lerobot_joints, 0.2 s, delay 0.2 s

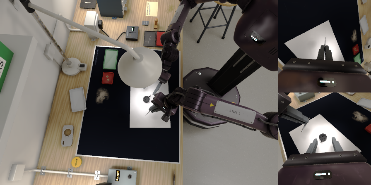R joints -9 45 -12 119 -25 -40 -125, 523 -219 841, 74 19 -64, 25 -97 0, 50. L joints 74 5 -84 69 -57 -27 -20, 588 -128 860, 39 -31 -86, 23 -88 42, 4. Torso joints 699. Camera 792 4 1754, -22 -25 -94, -76 65 0
{"right_j1.pos": -8.7, "right_j2.pos": 44.9, "right_j3.pos": -11.8, "right_j4.pos": 118.9, "right_j5.pos": -25.2, "right_j6.pos": -40.4, "right_j7.pos": -125.3, "right_grip.pos": 45, "left_j1.pos": 74.0, "left_j2.pos": 4.5, "left_j3.pos": -84.3, "left_j4.pos": 69.1, "left_j5.pos": -57.3, "left_j6.pos": -26.8, "left_j7.pos": -19.7, "left_grip.pos": 4, "t1.pos": 699.0}

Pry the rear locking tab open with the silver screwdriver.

{"right_j1.pos": -15.7, "right_j2.pos": 49.2, "right_j3.pos": -4.9, "right_j4.pos": 124.4, "right_j5.pos": -27.7, "right_j6.pos": -38.8, "right_j7.pos": -120.5, "right_grip.pos": 36, "left_j1.pos": 79.2, "left_j2.pos": -1.2, "left_j3.pos": -97.9, "left_j4.pos": 66.4, "left_j5.pos": -55.6, "left_j6.pos": -33.2, "left_j7.pos": -36.8, "left_grip.pos": 4, "t1.pos": 699.0}
